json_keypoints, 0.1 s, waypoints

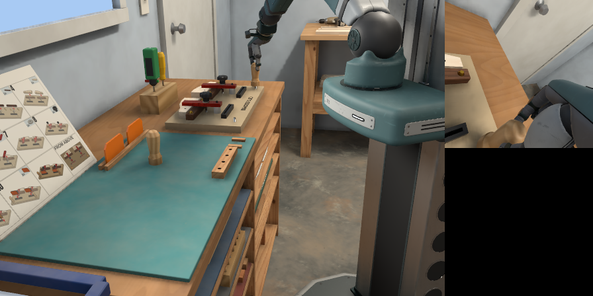R 95 -730 914, -2 -1 -100, 3 -100 1, 17, tips 16 24 124, 16 67 125, 7 45 62. Base. Camera 671 857 1284, -24 -89 -39, -96 27 -3
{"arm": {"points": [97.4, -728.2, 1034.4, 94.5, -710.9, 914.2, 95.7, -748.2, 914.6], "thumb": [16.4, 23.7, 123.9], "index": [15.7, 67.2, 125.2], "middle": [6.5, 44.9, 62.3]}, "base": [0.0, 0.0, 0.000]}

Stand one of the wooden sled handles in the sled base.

{"arm": {"points": [97.3, -726.9, 1029.3, 95.2, -717.2, 909.2, 95.7, -739.4, 909.4], "thumb": [17.2, 38.6, 120.1], "index": [17.3, 52.3, 120.9], "middle": [6.5, 44.9, 62.2]}, "base": [-0.1, 0.0, -0.001]}
